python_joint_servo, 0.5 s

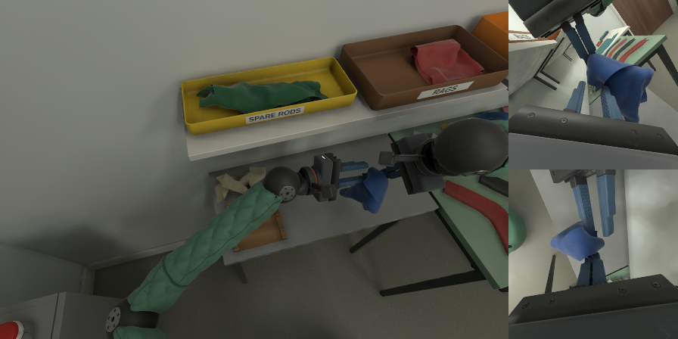R joints 97 49 -78 129 84 -97 -13, 637 -150 250, 35 1 -94, 94 2 35, 2. L joints 57 35 -54 118 107 -36 -93, 665 -103 227, 0 -100 -10, -50 8 -86, 30. Torso joints 505. Base. Camera 417 211 748, 52 -9 -85, -21 -98 -3
right.servo_j([1.701, 0.859, -1.362, 2.250, 1.473, -1.686, -0.221])
right.gripper.move(0.002)
left.servo_j([0.987, 0.605, -0.950, 2.053, 1.859, -0.622, -1.621])
left.gripper.move(0.030)
torso.move(0.505)
base.move(0.000, 0.000, 0.000)

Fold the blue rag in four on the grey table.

right.servo_j([1.701, 0.860, -1.362, 2.251, 1.471, -1.685, -0.221])
right.gripper.move(0.000)
left.servo_j([1.004, 0.595, -0.974, 2.049, 1.846, -0.603, -1.607])
